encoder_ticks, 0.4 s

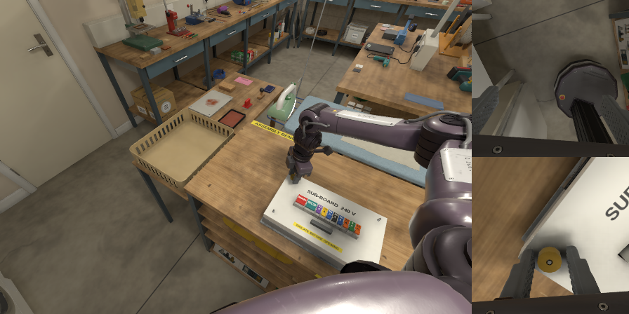R joints 74 61 -97 79 -68 -4 30, 483 -402 947, -1 0 -100, -98 21 1, 34. L joints 4 128 -7 117 -69 32 132, 367 430 1220, 0 0 -100, 22 -98 0, 110. Torso joints 887. Base. Head -21 49. Camera 129 -28 1595, 61 -23 -75, -35 -94 0
2889,2739,945,2948,1273,2006,2391,34,2096,3499,1964,3381,1262,2411,3548,110,887,0,0,2048,1814,2602

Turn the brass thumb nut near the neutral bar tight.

2938,2739,874,2958,1300,2030,1814,34,2097,3499,1965,3380,1261,2412,3548,110,887,0,0,2048,1814,2602
